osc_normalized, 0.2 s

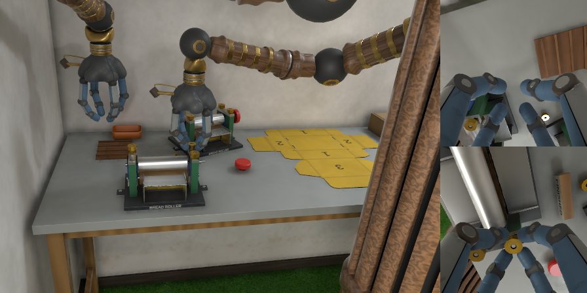R 473 334 140, 0 0 -100, 34 -94 0, 24, tips 0 -23 179, 22 -1 179, 0 21 179, -22 6 179. L 630 558 189, 1 0 -100, 94 35 1, 34, tips 0 26 178, 27 0 179, 0 -27 178, -26 0 179. Base. Camera -489 649 594, 84 -35 -41, -36 -93 6

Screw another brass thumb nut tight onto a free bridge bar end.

[0.000, 0.000, 0.000, -0.002, 0.004, 0.542, 0.68, 0.000, -0.024, 0.001, 0.019, 0.001, 0.002, -0.002, 0.027, 0.002, -0.021, -0.010, 0.004, 0.000, 0.000, 0.000, 0.000, 0.000, 0.000, 0.65, 0.000, 0.000, 0.000, 0.000, 0.000, 0.000, 0.000, 0.000, 0.000, 0.000, 0.000, 0.000, 0.000, 0.000, 0.000]
